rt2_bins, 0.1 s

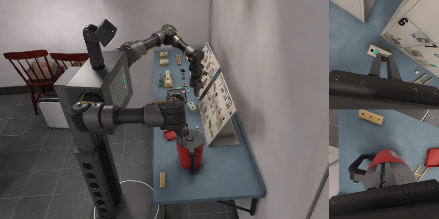R 427 -42 196, 0 0 -100, -68 73 0, 7. L 459 503 123, 0 0 -100, 58 -82 0, 16. Base. Camera 623 -1080 1219, -19 77 -61, 98 19 -7

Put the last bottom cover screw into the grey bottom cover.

0 128 128 128 128 128 128 210 128 128 128 128 128 128 235 128 128 128
